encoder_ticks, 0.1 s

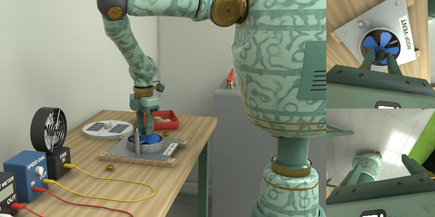R joints 7 -2 12 94 135 122 126, 372 -293 -9, 0 0 -100, 0 -100 0, 110. L joints 15 97 -66 125 73 -51 168, 197 444 83, 0 -1 -100, -93 -37 0, 36. Torso joints 473. Base. Camera -1179 735 545, 93 -24 -27, -25 -97 -1
2129,2023,2180,3120,3582,3437,3482,110,2213,3155,1301,3467,2880,1472,3956,36,473,0,0,2048

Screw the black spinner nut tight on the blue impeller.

2129,2023,2180,3120,3582,3437,3482,110,2209,3156,1303,3467,2876,1477,3884,36,473,0,0,2048
